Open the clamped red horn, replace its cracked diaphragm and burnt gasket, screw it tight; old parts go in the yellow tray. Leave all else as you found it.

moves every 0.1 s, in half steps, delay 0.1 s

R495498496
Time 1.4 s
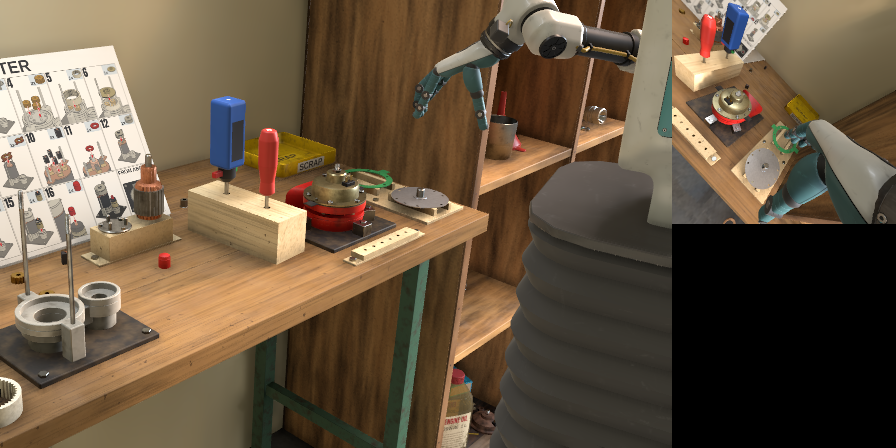C522 R557591609500600500410500544096t515488623i521606624m504606625r487607622l472604602e658558608

R495492496e499504497
R496478498e494512489
R496462498e489516480
R497452497e490498483
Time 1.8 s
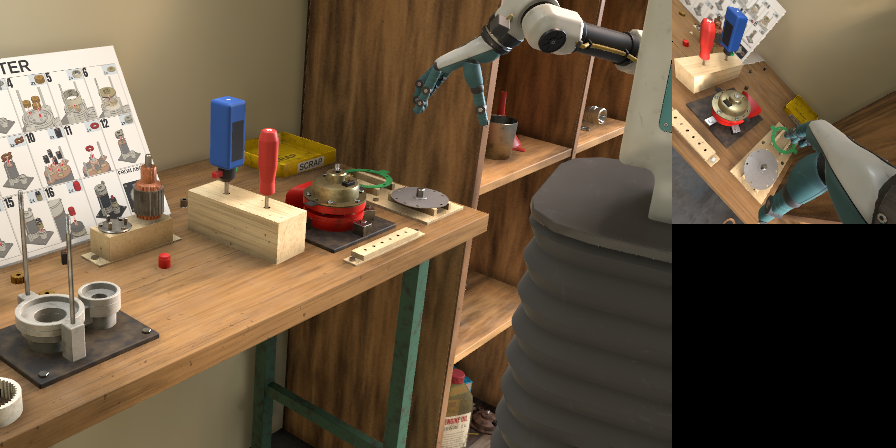C522 R557588609500600500410500544096t515488623i521606624m504606625r487607622l472604602e657559607

R498446495e496470494
R497448497e495466496
R496456498e493478491
R496462498e494484489
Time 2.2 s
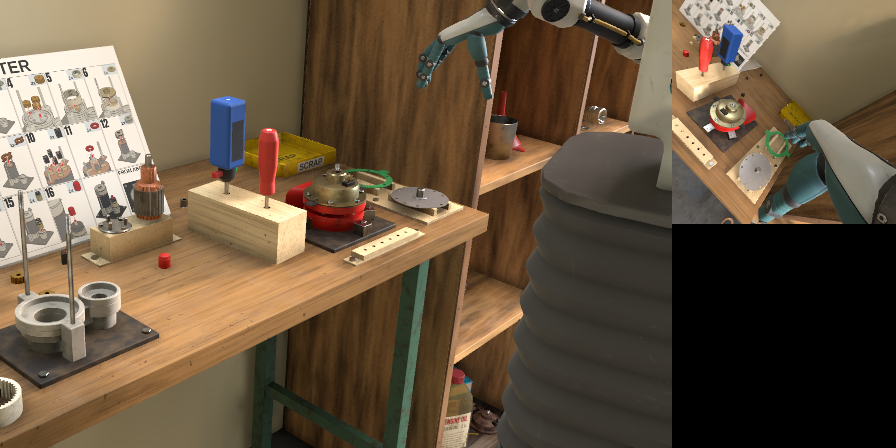C522 R557577609500600500410500544096t515488623i521606624m504606625r487607622l472604602e655556605

R496462498e496478490
R495468496e496484483
R495482496e497494486
R497496497
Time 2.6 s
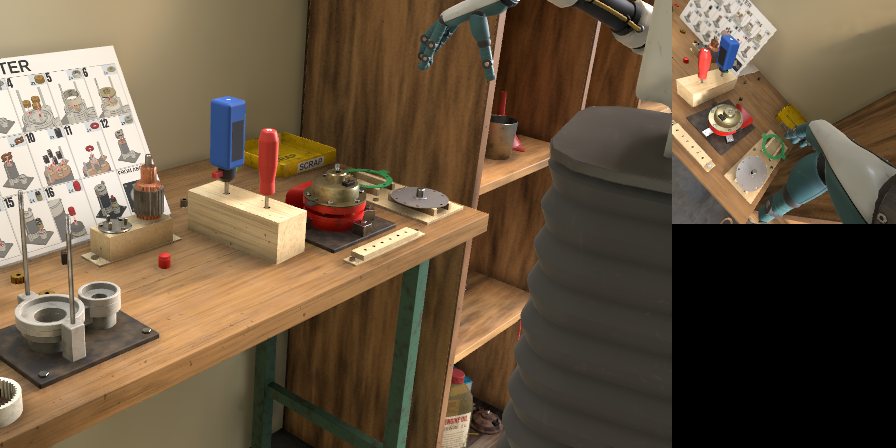C522 R557569609500600500410500544096t515488623i521606624m504606625r487607622l472604602e653553601

hold
hold
hold
hold
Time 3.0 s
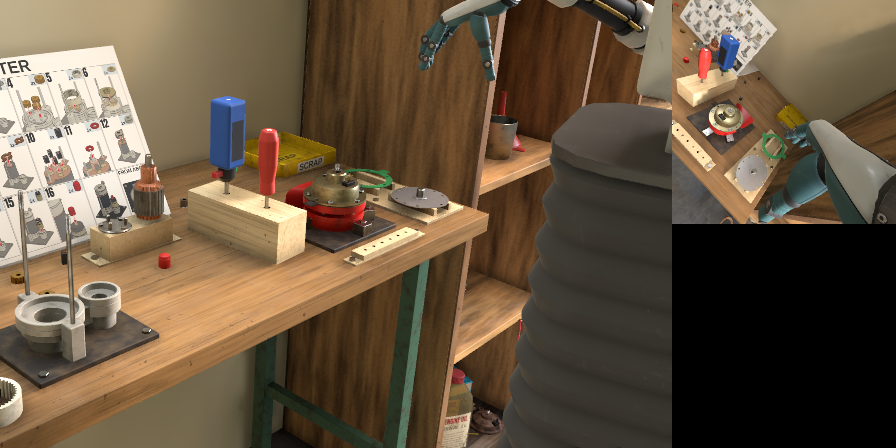C522 R557570609500600500410500544096t515488623i521606624m504606625r487607622l472604602e653553601

B499500506
B498501520
B496503536
B495504550
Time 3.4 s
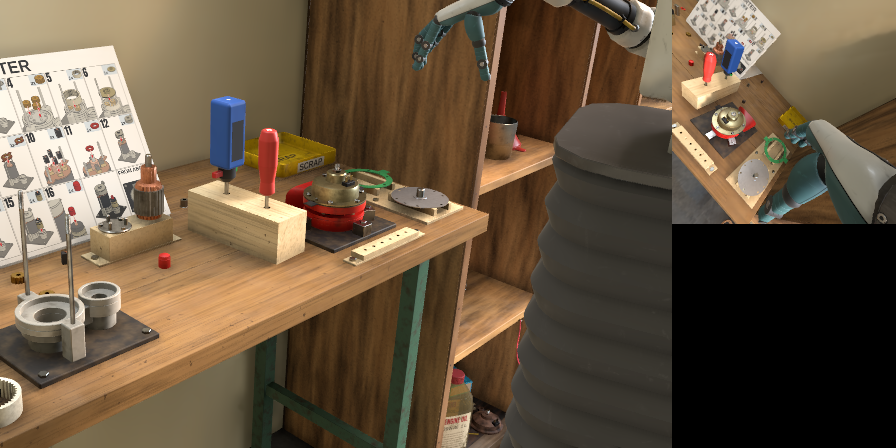C522 R553570606500600500408500540096t515488623i521606624m504606625r487607622l472604602e651552602

B494505561
B493505566
B493504563
B494504557
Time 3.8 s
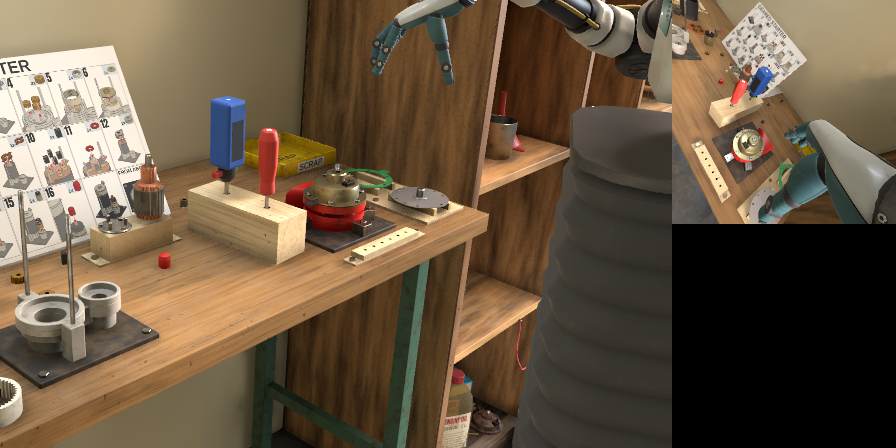C522 R534570590500600500403500522096t515488623i521606624m504606625r487607622l472604602e633553604

B496503545
B497502531
B499501513
hold
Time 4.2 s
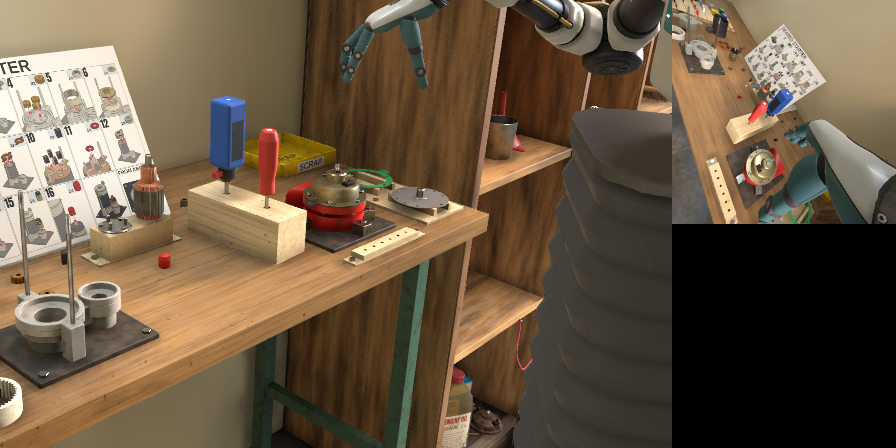C522 R524570579500600500401500510096t515488623i521606624m504606625r487607622l472604602e618552604

hold
hold
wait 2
Ri499500500m500495500r500499500
Ri497500500m500471496r500482501l500495503
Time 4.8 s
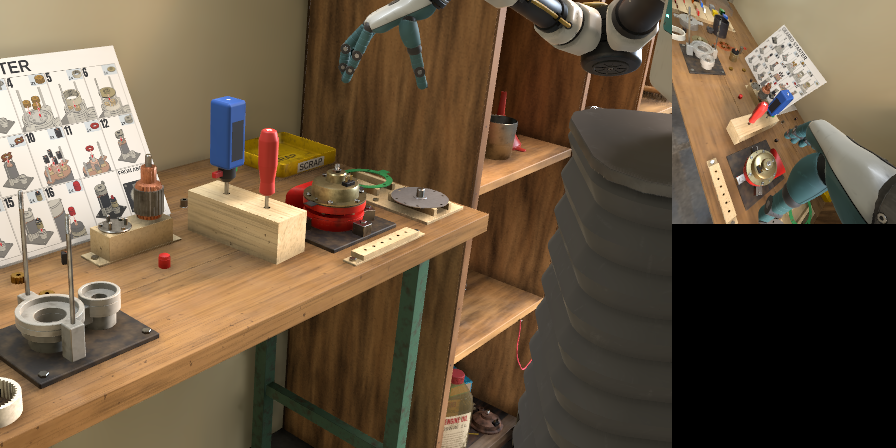C522 R525570579500600500401500510096t515488623i521606624m504606625r487607622l472604602e618552604

Ri495500500m501446477r501452490l503467506
Ri495500500m502446460r502437461l507440489
Rm502467455r502454449l507441460
Rm501489470r502480458l502468454
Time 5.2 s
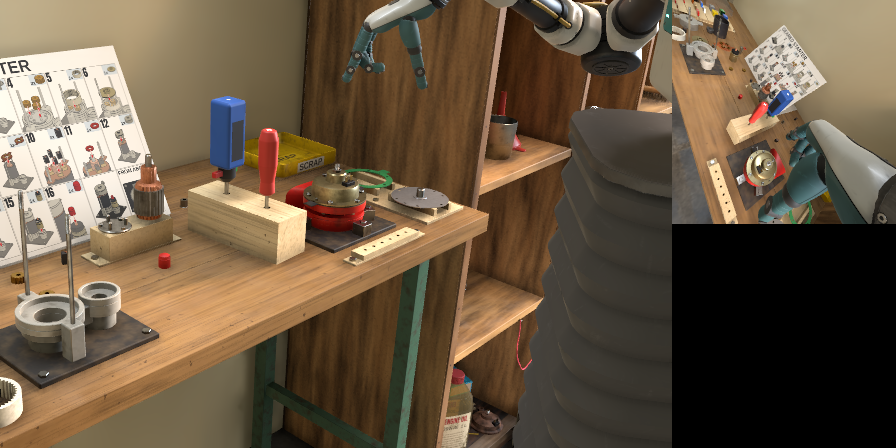C522 R524569579500600500401500510074t515488623i516605624m505549596r489548600l477557603e618552604

Rm500499488r501497482l501494468
Rm500499496l501501491
Rr500501495l501501496
Rr500501496
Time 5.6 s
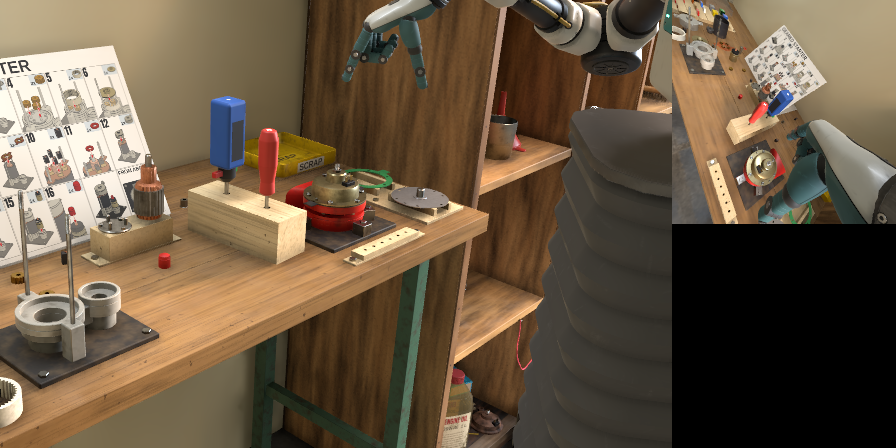C522 R525569579500600500401500510072t515488623i515605624m506544575r490539570l479539562e618552604

Rr500500498l500500498
Rr500500499l500500499
R496498496
R481498497503494500500
R466500496504488501500
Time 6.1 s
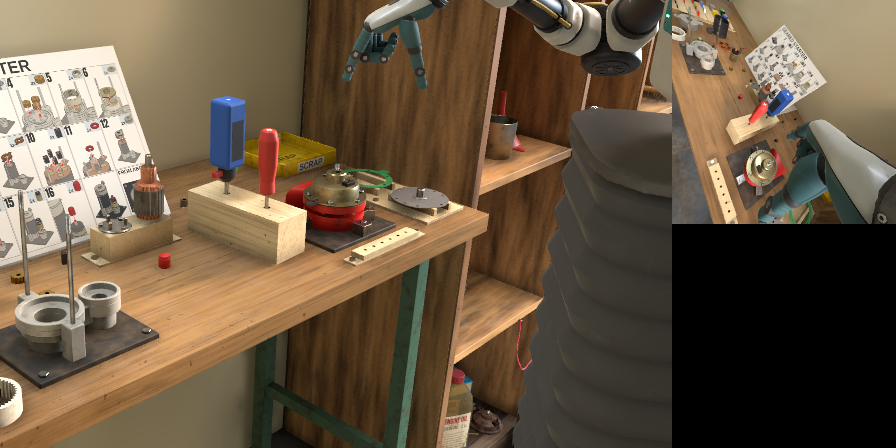C522 R524569579500600500401500510072t515488623i515605624m506543575r490540566l479539560e618553604

R447502493507482501500
R432502492511476502500
R417502490513472504500
R410502492514468502500
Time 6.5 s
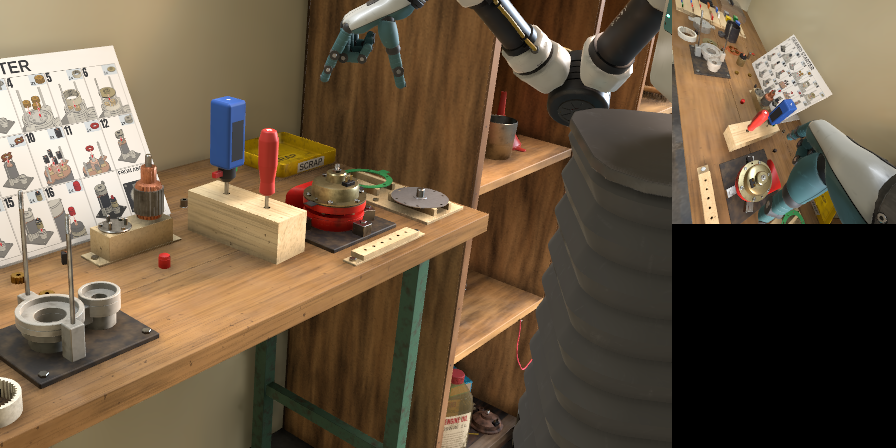C522 R514570579499600504400499497072t515488623i515605624m506543575r490540566l479539560e600571585

R408502492514466502500
R409502494516466503500
R409502494516466506500
R411500495514464505500
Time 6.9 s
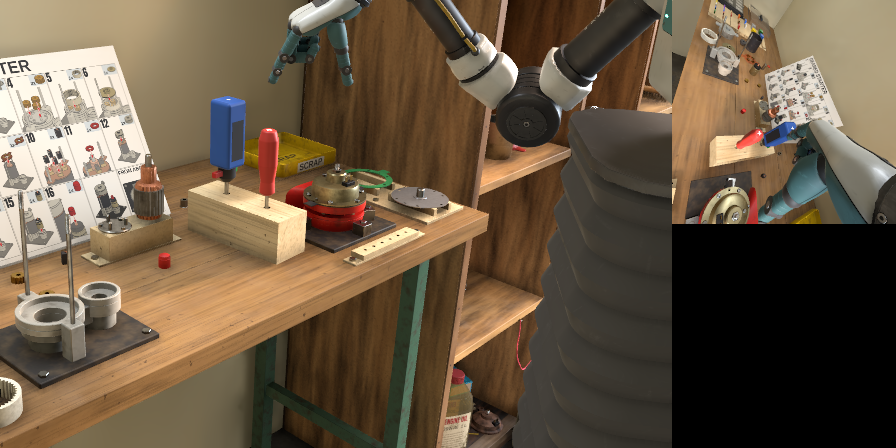C522 R494571578495599514404499473071t515488623i515605624m506543575r490540566l479539560e578573567

R418502496514464505500t500508502i500486502
R436504496513464506500t500512502i500483502
R455508497509466508500t500512501i500484501
R467508497506466508500t500511500i500489500
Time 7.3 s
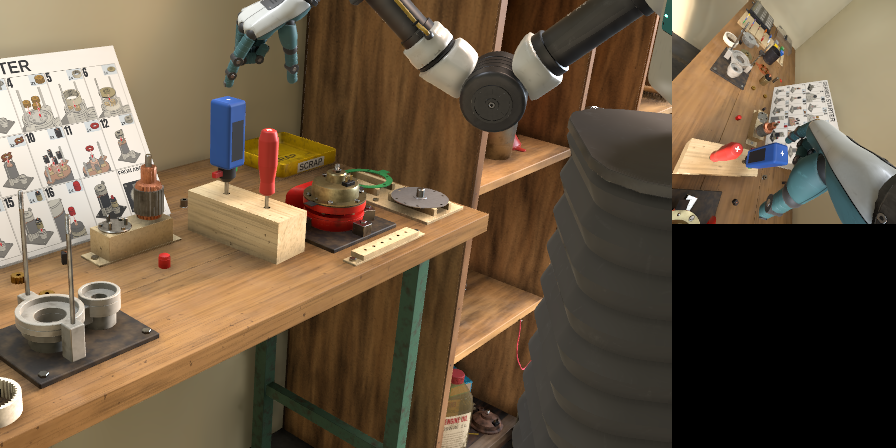C522 R475573577488597521415501447059t515494625i515594626m506543575r490540566l479539560e564566560

R474508499506464505500t500509500i500496500
R477508498506464505500t500510500i500496500
R479508497505468507500t500505500i500494500m500500499
R483506498503476505500t500498500i500499500m500501500
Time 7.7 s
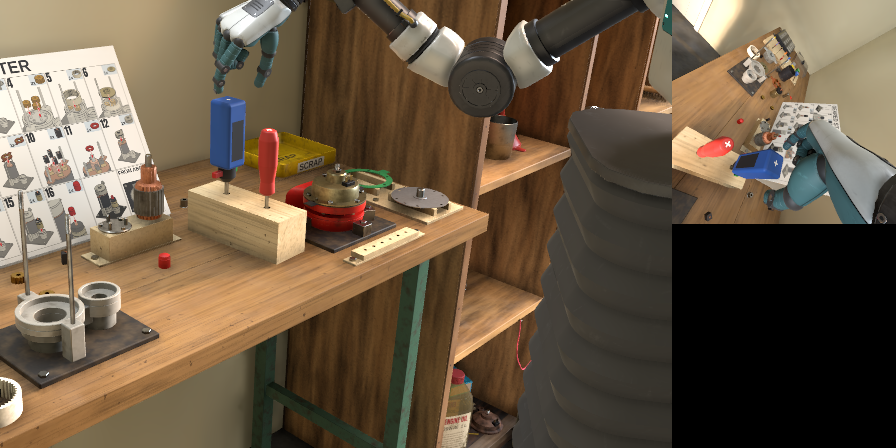C522 R468575577478595520432500426042t515507625i515585626m506543575r490540566l479539560e560562562

R489500498503484503500t500502500i500499500
R497498497501492501500t500511499i501489499m500500499r500500499l500500499
Rt500498500i500500499m500499500l501500500
Rt500501500i500502500r500500501
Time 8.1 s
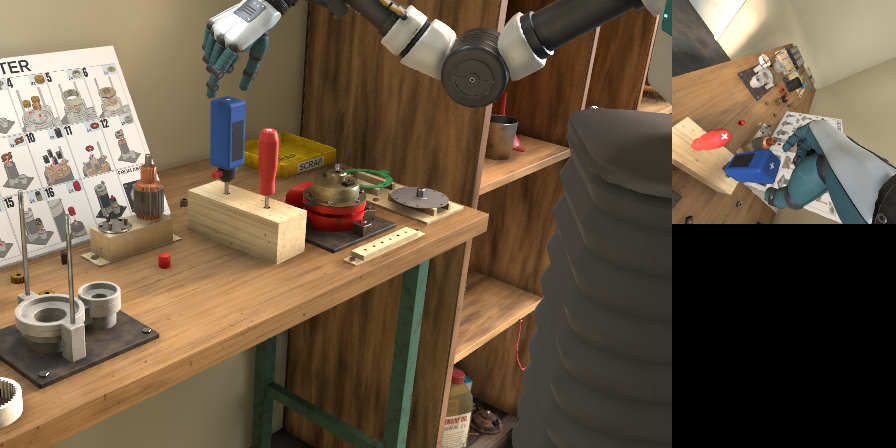C522 R465577576473594519443500418036t515511625i515580626m506544574r490540566l479539559e558559562

Rm500500501r500500501l500500501
hold
hold
R503494497
hold
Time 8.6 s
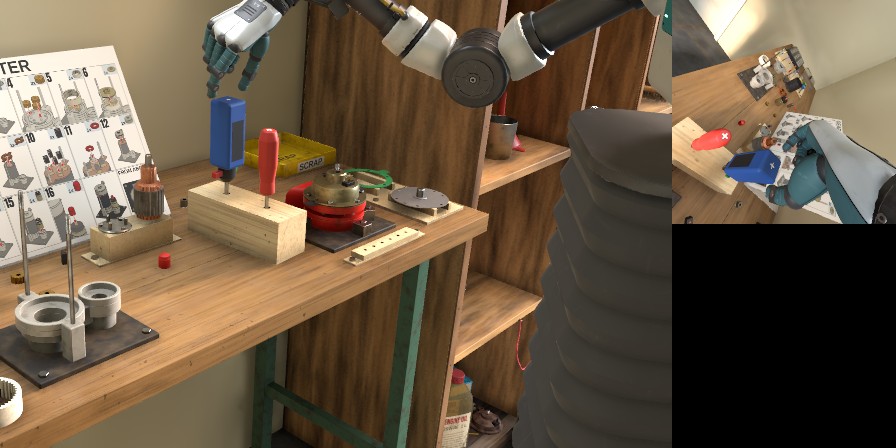C522 R465577576473594519443500418036t515512625i515582626m506543575r490540566l479539560e558559563

R504494496
hold
hold
R500498497
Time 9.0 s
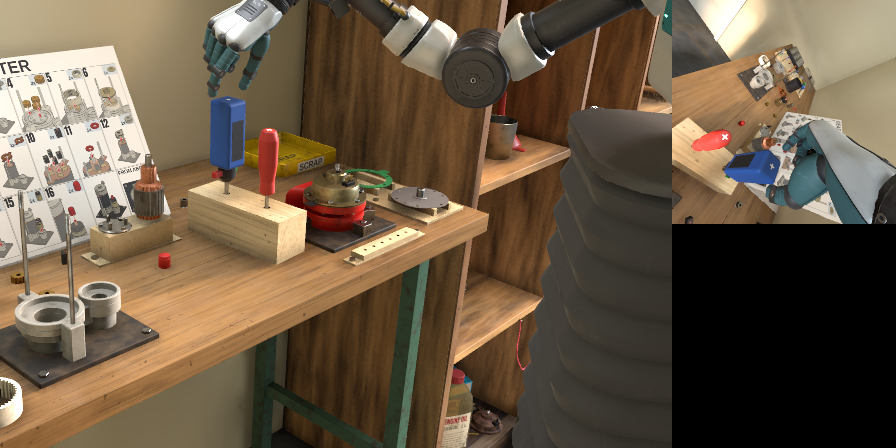C522 R465576576473594519443500418036t515512625i515582626m506543575r490540566l478539560e558559562

R501512499
R504524498500502500500
R507530498
R504528498500502500500
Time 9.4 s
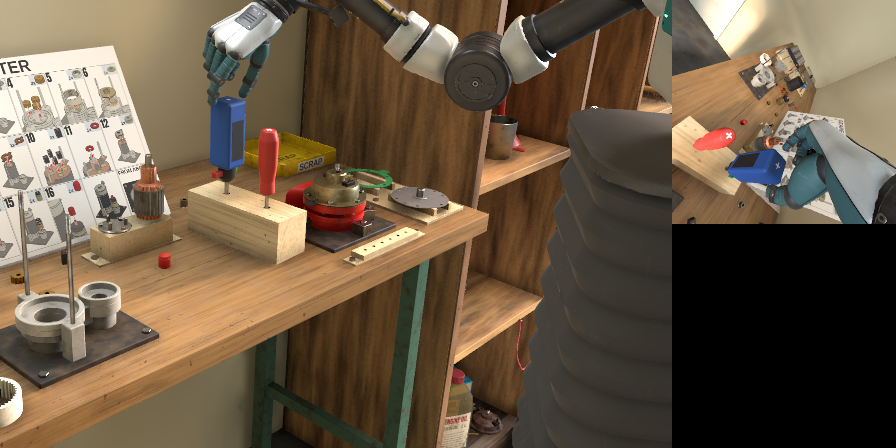C522 R465580576473594519442500419036t515512625i515582626m506543575r490540566l478539560e559560562

R503516497
R503502497
hold
hold
Rt500506500i500490500
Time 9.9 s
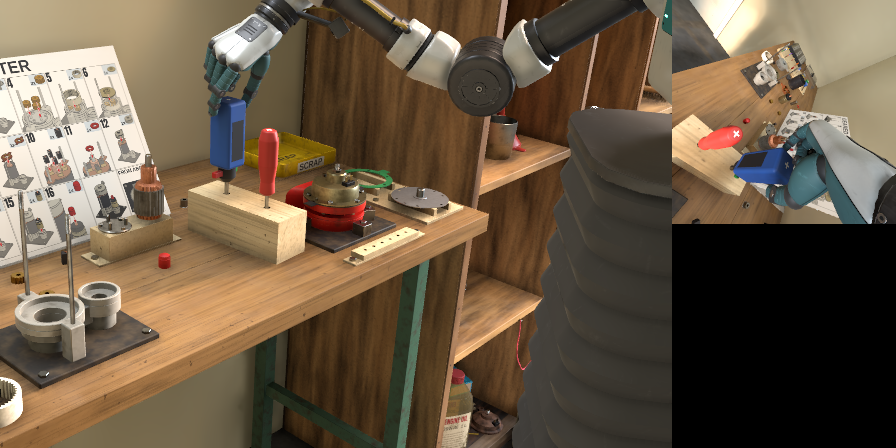C522 R466584576473595519441500419036t515512625i515582626m506543575r490540566l478539560e560562562

hold
Ri500495500
Rt500504500i500497500
Rt500504500
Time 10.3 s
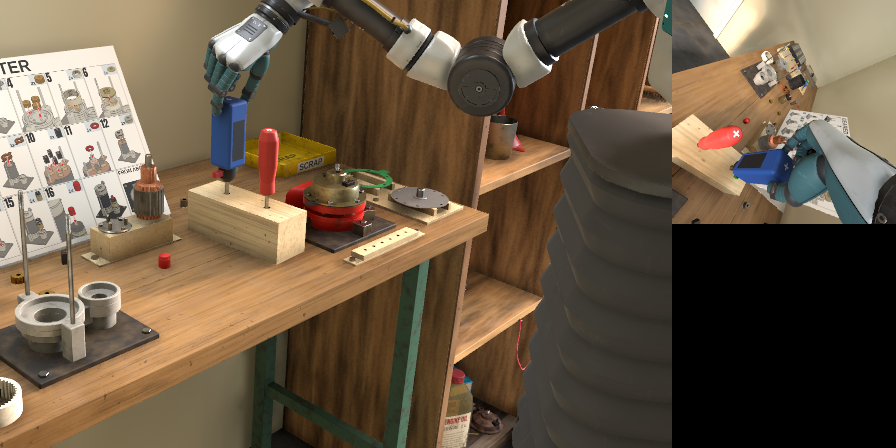C522 R466584576473594519441500419027t515517625i515574626m506543575r490540566l478539560e560562562

Rt500504500
Rt500504499i500494499m500500499r500500499l500500499
Rt501508498i501489498m500500497r500500497l500500497
Rt500511498i501486497l501500497
Ri501489498m500500497r500500497
Rt500512498i501488498m500500497r500500497l501501497
Ri501489498m500500497r500500497
